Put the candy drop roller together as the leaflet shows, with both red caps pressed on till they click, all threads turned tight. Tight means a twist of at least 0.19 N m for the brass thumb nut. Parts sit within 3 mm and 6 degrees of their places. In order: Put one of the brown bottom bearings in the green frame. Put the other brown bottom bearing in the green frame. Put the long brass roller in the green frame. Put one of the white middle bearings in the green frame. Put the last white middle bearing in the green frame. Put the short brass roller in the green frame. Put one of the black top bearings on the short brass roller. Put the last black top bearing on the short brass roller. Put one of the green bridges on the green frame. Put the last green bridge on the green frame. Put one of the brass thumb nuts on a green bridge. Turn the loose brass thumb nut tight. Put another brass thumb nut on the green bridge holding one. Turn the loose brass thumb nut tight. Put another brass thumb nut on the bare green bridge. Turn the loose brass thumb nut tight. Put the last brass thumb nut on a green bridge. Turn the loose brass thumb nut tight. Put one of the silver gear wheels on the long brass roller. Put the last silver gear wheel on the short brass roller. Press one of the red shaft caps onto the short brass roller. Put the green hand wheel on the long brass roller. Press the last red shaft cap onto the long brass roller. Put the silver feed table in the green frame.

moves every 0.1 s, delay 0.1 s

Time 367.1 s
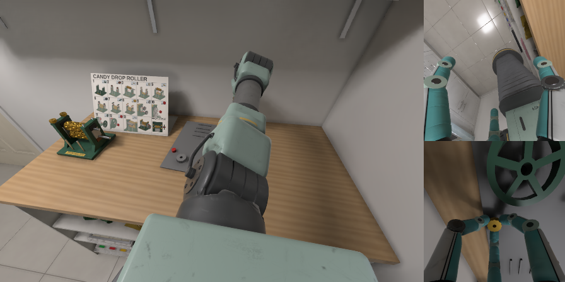C542 R532637432500600500426500433021t500482646i517509646m484509646e530542371 L393537245500600500518500598142t500582647i571459647m429459647e415497180 E420542

R501461498e507479494
R501463498
R500472498
R501483499
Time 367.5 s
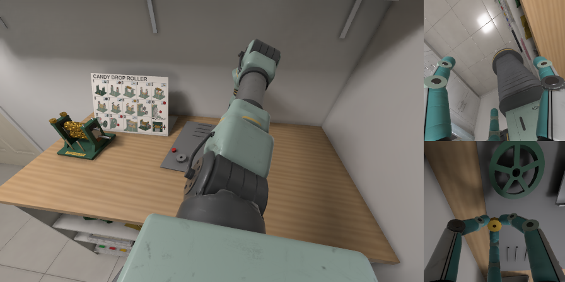C542 R532626432500600500426500433021t500482646i517509646m484509646e532534369 L393537245500600500518500598142t500582647i571459647m429459647e415497180 E420542

R500492498
hold
hold
hold
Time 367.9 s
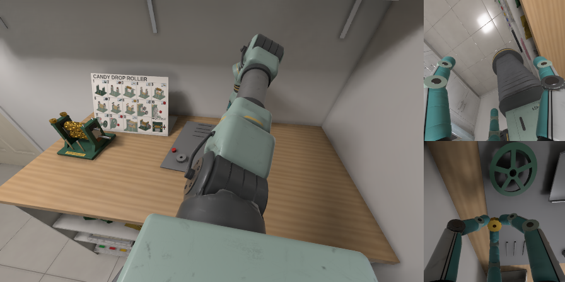C542 R532622432500600500426500433021t500482646i517509646m484509646e532532368 L393537245500600500518500598142t500582647i571459647m429459647e415497180 E420542

hold
L501499498 B505500500
Rm503498499 B515500500
B526501500
B536501500
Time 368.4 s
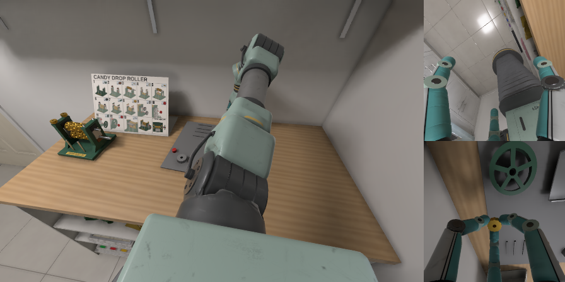C542 R531622432500600500426500433021t500482646i517509646m484509646e530532368 L393536245500600500518500598142t500582647i571459647m429459647e413497181 E420542

B545501500
R497498499 B553501500
B557502500
B559502500
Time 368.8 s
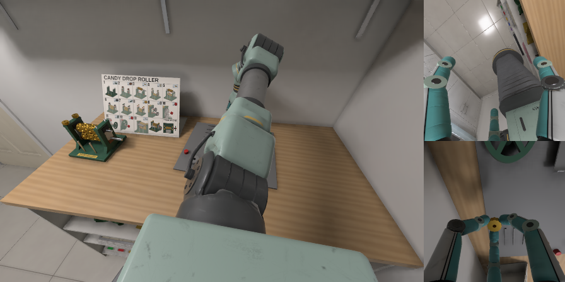C542 R531622432500600500426500433022t500482646i516509646m483509646e532532368 L393537245500600500517500598142t500582647i571459647m429459647e414497180 E420542

B559502500
B557501500
B553501500
B546501500
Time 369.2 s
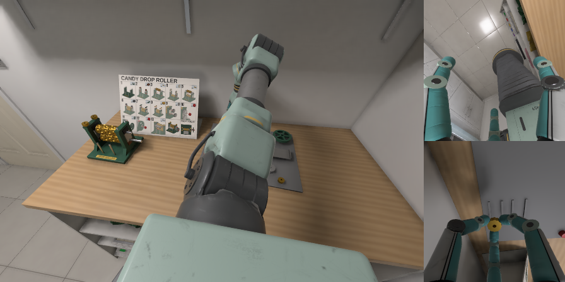C542 R532622432500600500426500433022t500482646i516509646m483509646e533532368 L393537245501600500518500598142t500582647i571459647m429459647e415497180 E420542

B538501500
B528501501
B517501501
hold
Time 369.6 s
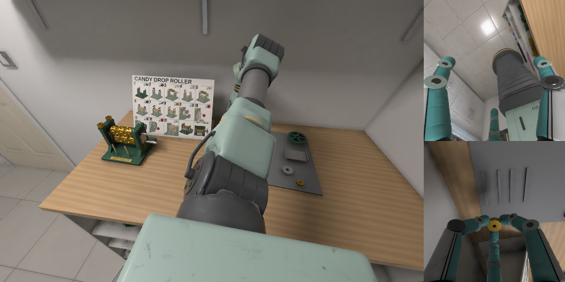C542 R533622432500600500426500433022t500482646i516509646m483509646e534532367 L394537245501600500518500598142t500582647i571459647m429459647e416497179 E420542

hold
hold
hold
hold
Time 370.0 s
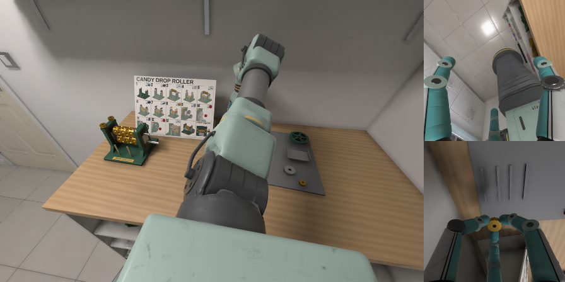C542 R532622432500600500426500433022t500482646i516509646m483509646e532532368 L394536245500600500518500598142t500582647i571459647m429459647e414497180 E420542

hold
hold
hold
hold
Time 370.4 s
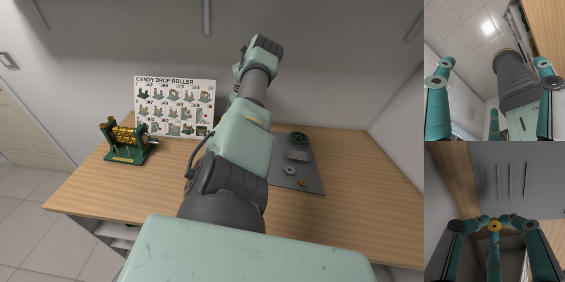C542 R532622432500600500426500433022t500482646i516509646m483509646e533532368 L393537245501600500518500598142t500582647i571459647m429459647e415497180 E420542

hold
hold
hold
R500486499
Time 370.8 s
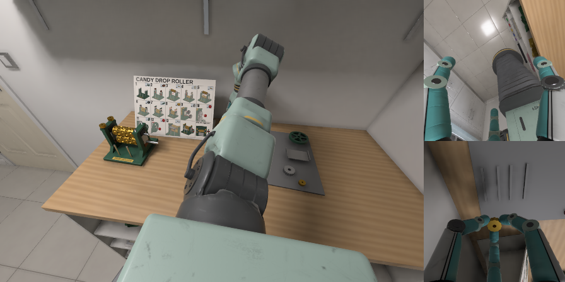C542 R532622432500600500426500433022t500482646i516509646m483509646e532532368 L393537245500600500518500598142t500582647i571459647m429459647e414497180 E420542

R500472498
R500452498
R496440496500498500500
R484438493500489500500
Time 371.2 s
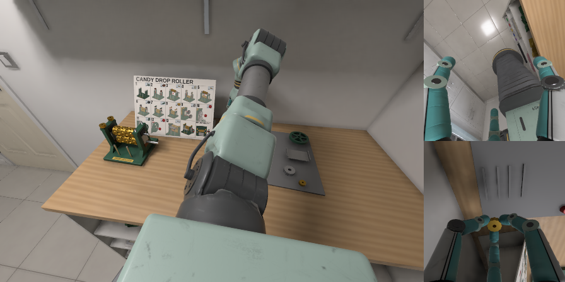C542 R532616432500600500426500433022t500482646i516509646m483509646e533528366 L393537245500600500518500598142t500582647i571459647m429459647e415497180 E420542

R469444488500477500500
R452461483500464500500
R440475480500455500500
R433486478499451500500
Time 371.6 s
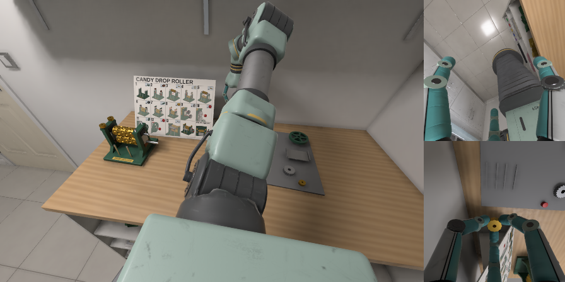C542 R521597429500600501446501416022t500482646i516509646m483509646e530514362 L393537245500600500518500598142t500582647i571459647m429459647e414497180 E420542

R431490477499449501500t500504498i495497498
R431491476499449501500t500505498i495496497m504497498
R431491476500449501500i494495497m505497498
R431491476500449501500t500506498
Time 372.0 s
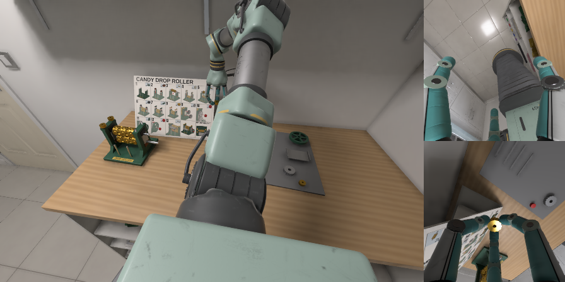C542 R502594423500600500492500400021t500482646i516509646m483509646e526510361 L393537245500600500518500598142t500582647i571459647m429459647e415497180 E420542

R431492477500449501500
R431492477500449501500
R431492477500449501500
R431492476500450501500
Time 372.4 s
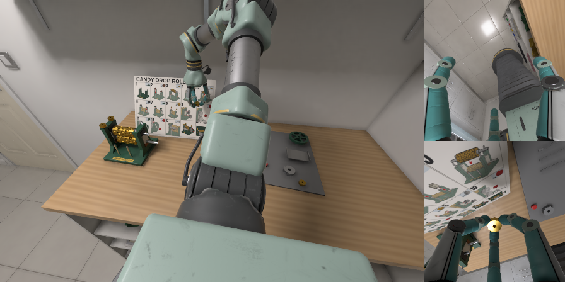C542 R479592416500600500547500412021t500482646i516509646m483509646e519509362 L394537245500600500518500598142t500582647i571459647m429459647e415497180 E420542

R431492476500450501500
R431492476500450501500
R431492477500449501500
R431492477499449501500
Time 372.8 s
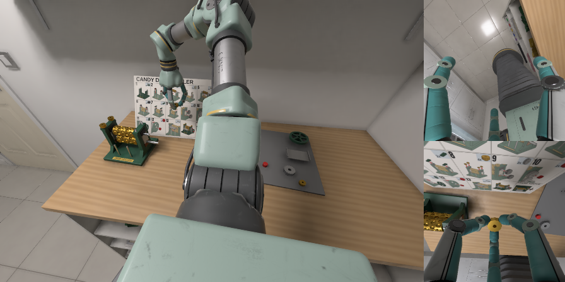C542 R454590407500600500590500457021t500482646i516509646m483509646e504510363 L394537245500600500518500598142t500582647i571459647m429459647e415497180 E420542

R432493477499449501500
R435500477500451501500
R442509479500454501500
R458520484500468501500
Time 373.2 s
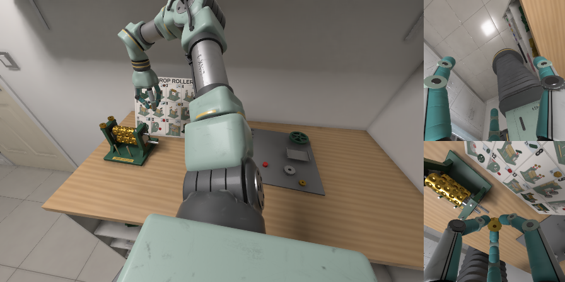C542 R435588401500600499600500506021t500482646i516509646m483509646e491511363 L394537245500600500518500598142t500582647i571459647m429459647e415497180 E420542

R476525490500482501500
R491521495
R498511498
hold
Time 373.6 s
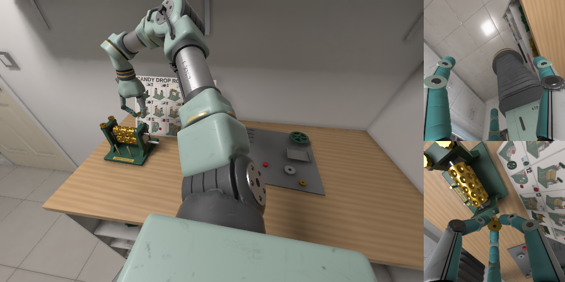C542 R424596398501600499594500534021t500482646i516509646m483509646e482515363 L394537245500600500517500598142t500582647i571459647m429459647e416497180 E420542

hold
R501498498
hold
Ri493496497m505496497
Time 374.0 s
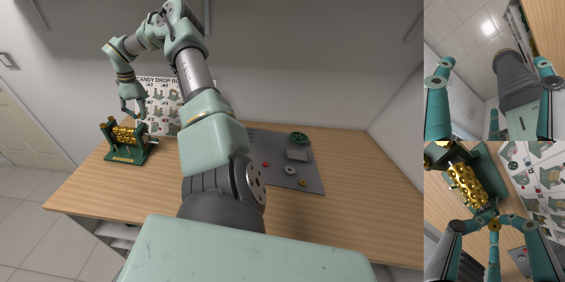C542 R423597398500600499594501534021t500482646i516509646m483509646e482516363 L394537245500600500518500598142t500582647i571459647m429459647e415497180 E420542

hold
hold
Rt501504498i494497498m504498499
Rt500503498i496497498m503499499
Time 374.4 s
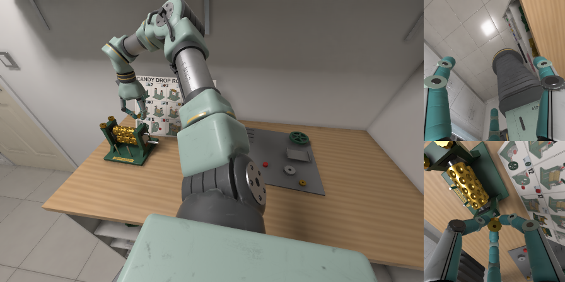C542 R423597398500600499594501534021t500482646i516509646m483509646e482516363 L394537245500600500518500598142t500582647i571459647m429459647e415497180 E420542

hold
R502498498
Rm503498499
hold
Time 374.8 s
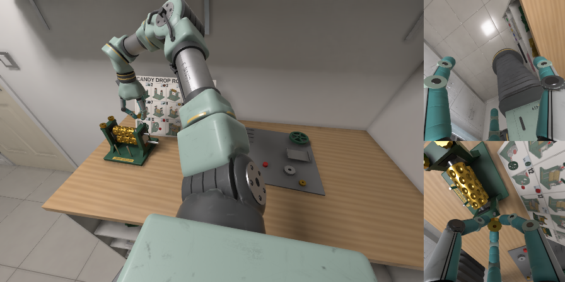C542 R423597398500600499594501534021t500482645i516509646m483509646e482516363 L394537245500600500518500598142t500582647i571459647m429459647e415497180 E420542

hold
R500505499
R499512499
R499513499
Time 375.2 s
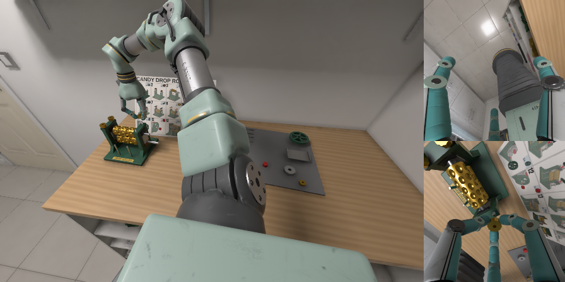C542 R423597398500600499594501534022t500482645i516509646m483509646e482516363 L394537245500600500518500598142t500582647i571459647m429459647e415497180 E420542

Rm504498498
Rt500504499i495496498
Rm505497498
hold
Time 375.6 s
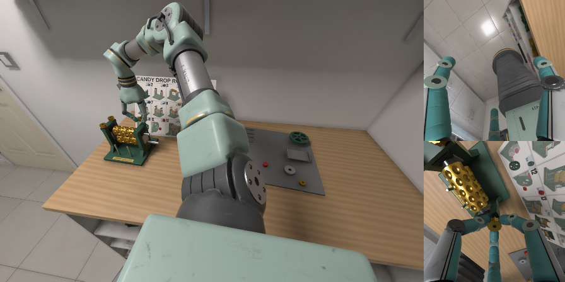C542 R423601398500600499594500534021t500482646i516509646m483509646e481518364 L394537245500600500518500598142t500582647i571459647m429459647e415497180 E420542

hold
hold
Ri496497498m503498499
hold
hold
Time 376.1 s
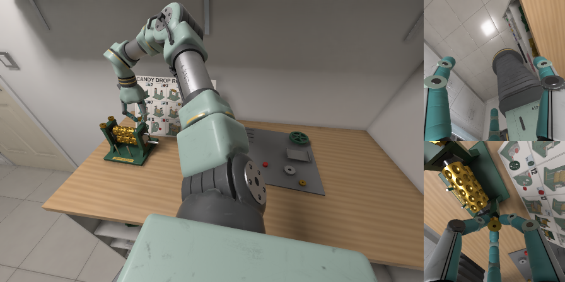C542 R423601398500600499594501534021t500482646i516509646m483509646e481518364 L394537245500600500518500598142t500582647i571459647m429459647e415497180 E420542

R501501498
R501503498501500501500
R501506498
R501506499
